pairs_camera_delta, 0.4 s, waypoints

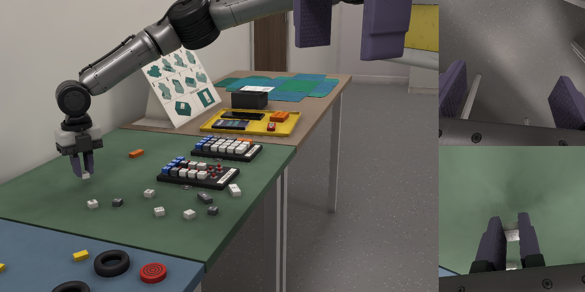R -325 54 1092, 3 94 33, 83 -21 51, 17. L 117 -101 431, 3 94 33, -38 -29 88, 94. Camera 1207, -4 -94 -33

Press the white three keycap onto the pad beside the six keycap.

R: position x=+64 y=-30 z=-4 rotation rx=+1.0 ry=+28.9 rz=+10.0 grip=-7 | L: position x=+0 y=+0 z=+0
